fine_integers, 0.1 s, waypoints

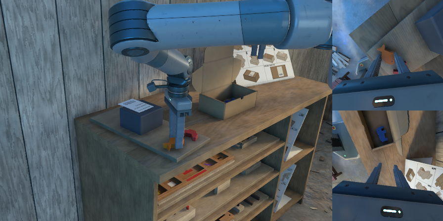R 643 -208 212, 0 0 -100, 96 -28 0, 44. L 441 375 36, 0 0 -100, 96 -27 0, 48. Base. Camera -346 960 583, 75 -52 -41, -56 -83 3
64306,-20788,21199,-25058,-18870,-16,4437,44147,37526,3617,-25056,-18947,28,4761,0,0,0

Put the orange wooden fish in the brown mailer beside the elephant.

64261,-20724,21259,-25055,-18867,-25,4437,44310,37244,9803,-25132,-18846,-34,3777,-1,15,-1
